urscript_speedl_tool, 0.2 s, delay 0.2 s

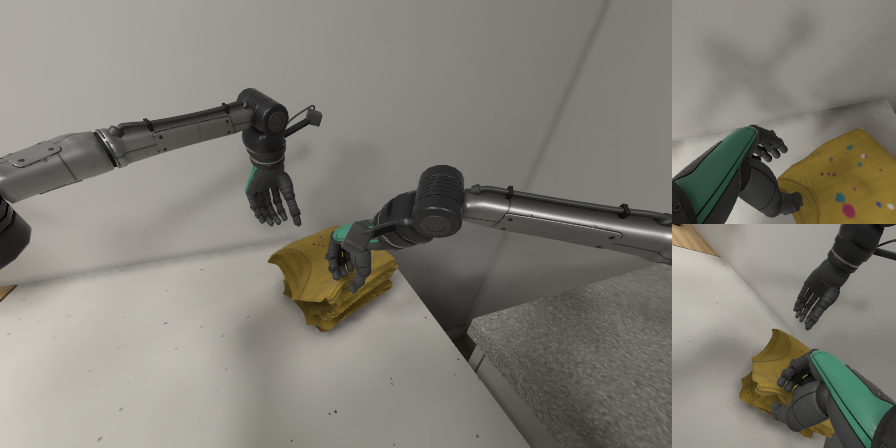R 20 314 321, -9 100 0, -62 -5 78, 22, tips 15 28 125, 21 66 126, 4 65 126, -12 66 122, -28 68 109. L -100 278 466, 32 93 -19, 59 -35 -73, 59, tips 15 -10 125, 21 -84 126, 4 -84 126, -12 -85 122, -27 -87 109. Base. Head -2 22. Camera 1271, 0 53 85, 100 -1 0

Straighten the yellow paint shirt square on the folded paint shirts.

speedl(in_tool([-0.002, 0.002, 0.023, 0.00, 0.00, 0.00]), a=5) # right
rq_move(197) # right
set_thumb([0.000, 0.000, 0.000]) # right
set_index([0.000, 0.000, 0.000]) # right
set_middle([0.000, 0.000, 0.000]) # right
set_ring([0.000, 0.000, 0.000]) # right
set_little([0.000, 0.000, 0.000]) # right
speedl(in_tool([0.000, 0.000, 0.000, 0.00, 0.00, 0.00]), a=5) # left
rq_move(98) # left
set_thumb([0.000, 0.000, 0.000]) # left
set_index([0.000, 0.000, 0.000]) # left
set_middle([0.000, 0.000, 0.000]) # left
set_ring([0.000, 0.000, 0.000]) # left
set_little([0.000, 0.000, 0.000]) # left
set_base([0.000, 0.000, 0.00])
set_head([0.00, 0.00])
